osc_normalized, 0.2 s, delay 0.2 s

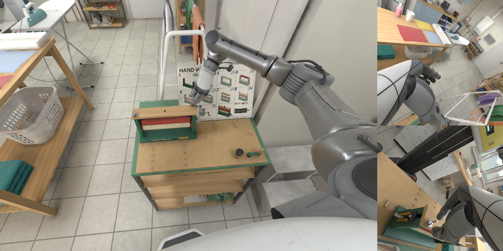R 660 -216 225, 22 40 -89, -88 47 -1, 8, tips 16 33 134, 17 68 135, 6 47 80, -11 43 72. L 591 238 644, 61 -69 -39, -58 -72 37, 104, tips 9 10 133, 25 -112 135, 6 -113 135, -11 -113 131. Base. Head -17 52. Camera 129 -22 754, 59 -18 -79, -29 -96 0

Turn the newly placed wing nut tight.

[-0.003, 0.003, -0.041, -0.109, 0.065, -0.477, 0.85, 0.000, 0.000, 0.000, -0.007, -0.001, 0.000, 0.000, 0.000, 0.000, 0.000, 0.000, 0.000, -0.003, 0.000, 0.001, 0.000, 0.000, 0.000, -1.00, 0.000, 0.000, 0.000, 0.000, 0.000, 0.000, 0.000, 0.000, 0.000, 0.000, 0.000, 0.000, 0.000, 0.000, 0.000, 0.000, 0.000]
